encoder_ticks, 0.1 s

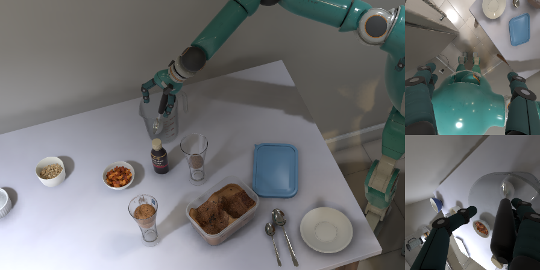R joints 72 108 -75 75 -107 46 73, 464 -798 922, 31 -59 -75, -27 70 -66, 60, tips 0 0 142, 12 77 144, -12 77 146. L joints 156 42 -72 89 -43 104 1, 307 -33 1230, -1 0 -100, 0 -100 0, 126, tips 0 75 145, 12 -74 147, -12 -74 147. Torso joints 415. Camera 1497 54 2443, -51 -33 -79, -47 88 -6
2864,3277,1191,2898,831,2569,2880,60,0,0,142,12,77,144,-12,77,146,3820,2521,1226,3057,1557,3237,2059,126,0,75,145,12,-74,147,-12,-74,147,415

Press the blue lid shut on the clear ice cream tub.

2878,3314,1214,2943,835,2609,2875,60,0,0,142,12,77,144,-12,77,146,3819,2522,1226,3057,1557,3237,2059,126,0,75,145,12,-74,147,-12,-74,147,415
